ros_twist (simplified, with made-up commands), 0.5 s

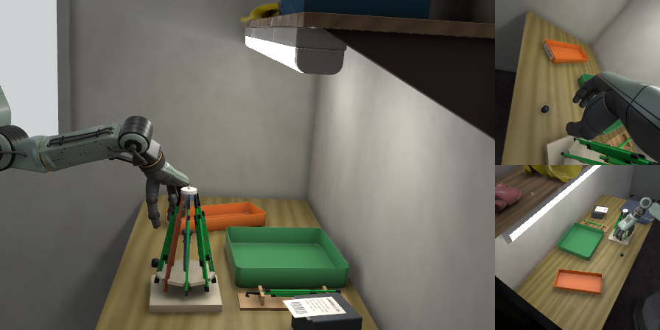R 373 451 153, 5 1 -100, -40 92 -1, 46, tips 19 23 149, 31 89 150, 8 89 150, -13 48 80. Base. Camera 1639 -184 634, -80 56 -23, 56 83 6

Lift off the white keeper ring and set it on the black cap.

twist: {linear: {x: 0.116, y: -0.008, z: 0.229}, angular: {x: 0.02, y: -0.02, z: -0.27}}
gripper: {position: 0.047}
thumb: {thumb_x: 0.000, thumb_y: 0.000, thumb_z: 0.000}
index: {index_x: 0.000, index_y: 0.000, index_z: 0.000}
middle: {middle_x: 0.000, middle_y: 0.000, middle_z: 0.000}
ring: {ring_x: 0.000, ring_y: 0.000, ring_z: 0.000}
cmd_vel: {linear: {x: 0.000, y: 0.000}, angular: {z: 0.000}}
